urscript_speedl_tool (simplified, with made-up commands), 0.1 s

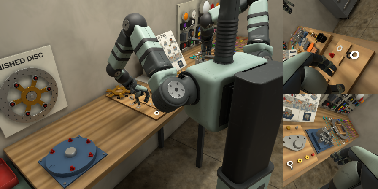R 335 442 1204, 0 100 0, 39 0 92, 81, tips 13 -10 103, 18 89 104, 3 90 105, -11 90 102. L -41 582 965, -1 100 0, -80 -1 -59, 30, tips 13 -18 105, 20 -61 105, 5 -60 105, -8 -34 55. Base. Camera 1511, -4 49 87, 100 8 0

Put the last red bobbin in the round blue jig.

right: speedl(in_tool([0.000, 0.000, 0.000, 0.00, 0.00, 0.00]), a=5)
right: rq_move(0)
right: set_thumb([0.000, 0.000, 0.000])
right: set_index([0.000, 0.000, 0.000])
right: set_middle([0.000, 0.000, 0.000])
right: set_ring([0.000, 0.000, 0.000])
left: speedl(in_tool([-0.009, -0.142, 0.015, 0.02, 0.02, 0.75]), a=5)
left: rq_move(162)
left: set_thumb([0.000, 0.000, 0.000])
left: set_index([0.000, 0.000, 0.000])
left: set_middle([0.000, 0.000, 0.000])
left: set_ring([0.000, 0.000, 0.000])
set_base([0.000, 0.000, 0.00])
